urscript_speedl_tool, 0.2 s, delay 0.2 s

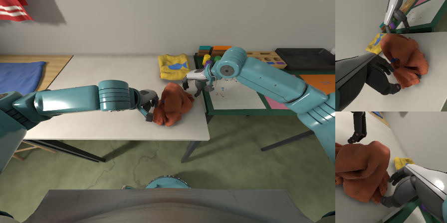R 114 404 378, 0 100 0, -66 0 75, 49, tips 15 15 124, 21 79 125, 4 79 125. L -67 403 266, 5 100 -2, -35 0 -94, 40, tips 15 -19 124, 21 -74 125, 4 -75 125. Base. Head 0 57. Camera 1242, 0 84 54, 100 0 0

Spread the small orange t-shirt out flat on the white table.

speedl(in_tool([0.001, 0.003, 0.011, 0.00, 0.00, 0.00]), a=5) # right
rq_move(123) # right
set_thumb([0.000, 0.000, 0.000]) # right
set_index([0.000, 0.000, 0.000]) # right
set_middle([0.000, 0.000, 0.000]) # right
speedl(in_tool([0.003, -0.002, 0.008, 0.00, 0.00, 0.00]), a=5) # left
rq_move(148) # left
set_thumb([0.000, 0.000, 0.000]) # left
set_index([0.000, 0.000, 0.000]) # left
set_middle([0.000, 0.000, 0.000]) # left
set_base([0.000, 0.000, 0.00])
set_head([0.00, 0.00])
